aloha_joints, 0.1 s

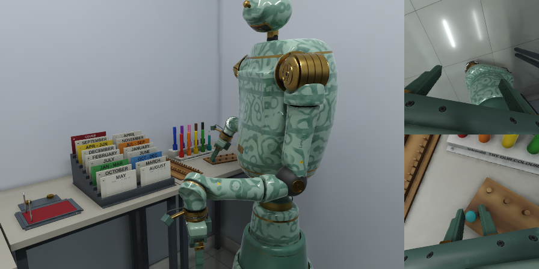R joints -37 -5 51 121 57 -71 0, 140 -497 834, 44 -23 -87, -47 -88 0, 28. L joints 2 -1 2 98 39 -119 38, 355 247 775, 0 0 -100, 0 -100 0, 110. Torso joints 413. Base. Camera 474 1032 1321, -17 -96 -23, -98 18 -1
[0.042, -0.015, 0.033, 1.707, 0.687, -2.072, 0.667, 1.00, -0.645, -0.092, 0.882, 2.114, 0.993, -1.248, 0.005, 0.25, 0.413, 0.000, 0.000, 0.000]

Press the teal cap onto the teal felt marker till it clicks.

[0.042, -0.015, 0.032, 1.707, 0.687, -2.072, 0.667, 1.00, -0.644, -0.092, 0.882, 2.113, 0.993, -1.247, 0.005, 0.00, 0.413, 0.000, 0.000, 0.000]
